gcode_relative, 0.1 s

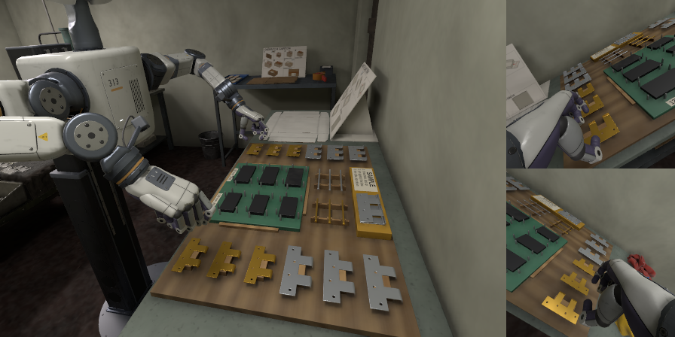R 432 -320 969, -1 16 -99, 100 4 -1, 20, tips 17 23 107, 17 71 108, 6 44 74, -10 40 67, -22 39 60. L 423 277 907, 7 -25 -97, -99 7 -9, 31, tips 15 -15 111, 16 -78 112, 6 -44 74, -10 -41 66, -21 -39 59. Base. Camera 669 -704 1296, -23 86 -45, 97 22 -6

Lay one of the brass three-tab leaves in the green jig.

T1 G91 G1 X-8.0 Y6.6 Z-18.7 A1.2 B0.1 C0.2 S17.3
T1 M100 (thumb) -0.4 -1.9 -0.3
T2 G91 G1 X0.1 Y-0.4 Z-4.4 A0.0 B0.0 C0.0 S28.9
T2 M100 (thumb) -0.3 3.7 1.1
T2 M100 (index) -0.5 -2.8 -0.1
